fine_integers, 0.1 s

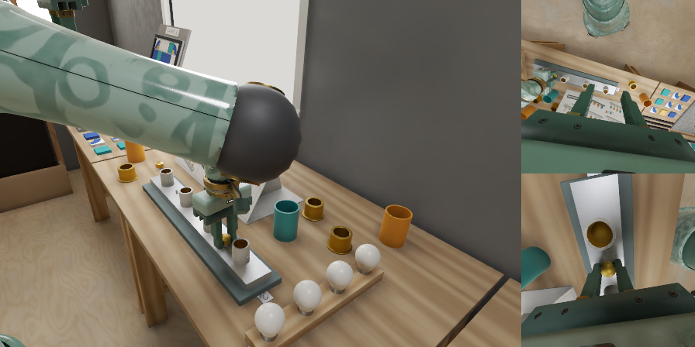R 375 -369 847, 1 -1 -100, -90 44 -1, 24. L 369 -56 1194, 0 0 -100, 45 89 0, 48. Base. Camera -105 -637 1298, 82 33 -48, 38 -92 2
37482,-36943,84658,16659,-26630,187,2418,36859,-5643,119398,7288,30508,-36,4809,0,0,0

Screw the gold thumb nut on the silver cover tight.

37501,-36891,84505,16372,-26830,203,0,36911,-5629,119394,7287,30510,-38,4809,10,11,0
